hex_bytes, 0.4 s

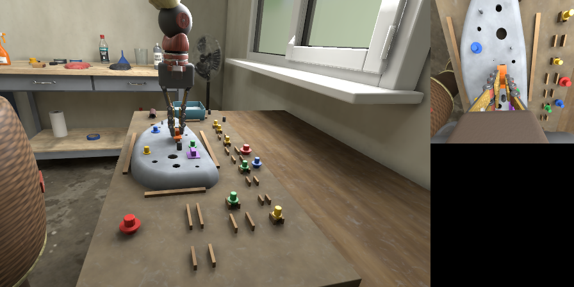R -101 232 655, 0 100 0, 97 0 22, 11. Base. Camera 326, 2 39 92, 100 -5 0

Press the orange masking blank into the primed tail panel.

81E802814800800800FFF800800800
